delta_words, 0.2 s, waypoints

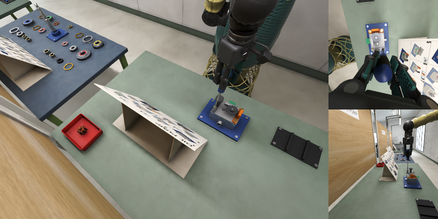R 169 398 352, 1 100 -1, -85 0 -53, 31. Base. Camera 674, -7 85 52, 100 8 0

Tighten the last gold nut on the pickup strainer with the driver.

R down 2 away 1 tipaway 1 cw 25 tipleft 1 close 31 B500500500
